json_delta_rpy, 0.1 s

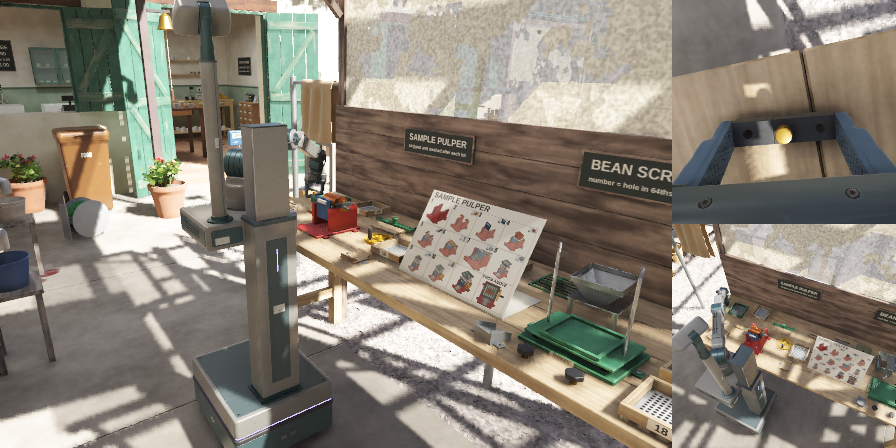R 507 -593 24, 22 -2 -98, -10 -99 0, 80. Base. Camera -1583 690 652, 79 -54 -31, -56 -83 0

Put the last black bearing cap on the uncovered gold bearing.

{"arm": {"position": {"x": -3.6, "y": 1.9, "z": 17.6}, "rotation": {"roll": 0.2, "pitch": 0.2, "yaw": -1.5}, "grip": 0.63}}
